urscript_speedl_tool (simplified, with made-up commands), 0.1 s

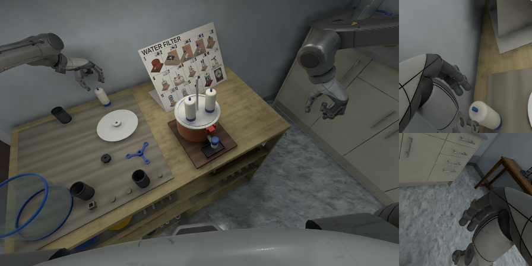R 419 460 406, 0 100 0, 91 0 -42, 42, tips 14 22 134, 26 79 135, 7 80 135, -11 44 71. L -483 525 631, 0 100 0, -50 0 -87, 53, tips 13 -16 134, 26 -85 136, 7 -86 135, -11 -44 71. Base. Head -6 55. Camera 665, 0 83 56, 100 0 0

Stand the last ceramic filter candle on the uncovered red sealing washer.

right: speedl(in_tool([0.000, 0.000, 0.000, 0.00, 0.00, 0.00]), a=5)
right: rq_move(152)
right: set_thumb([0.000, 0.000, 0.000])
right: set_index([0.000, 0.000, 0.000])
right: set_middle([0.000, 0.000, 0.000])
right: set_ring([0.000, 0.000, 0.000])
left: speedl(in_tool([-0.001, 0.002, 0.016, 0.00, 0.00, 0.00]), a=5)
left: rq_move(123)
left: set_thumb([0.000, 0.000, 0.000])
left: set_index([0.000, 0.000, 0.000])
left: set_middle([0.000, 0.000, 0.000])
left: set_ring([0.000, 0.000, 0.000])
set_base([0.000, 0.000, 0.00])
set_head([0.00, 0.00])
